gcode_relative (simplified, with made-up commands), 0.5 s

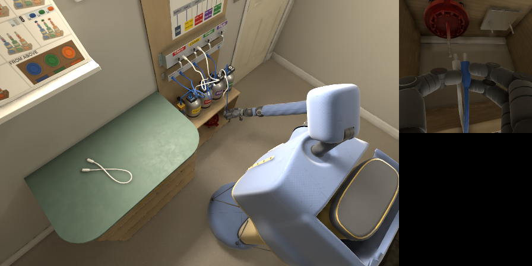R 702 -479 417, 72 24 -65, -17 97 17, 7, tips 0 -16 157, 15 14 160, -15 13 160. Base. Camera 140 466 1950, 32 -35 -88, -67 -74 5

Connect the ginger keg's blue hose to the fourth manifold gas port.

G91 G1 X-42.5 Y-30.3 Z50.9 A-4.1 B-3.8 C9.0 S0.0
M100 (thumb) 0.0 1.9 -0.8
M100 (index) 0.0 -1.1 -0.2
M100 (middle) 0.0 -1.8 -0.6
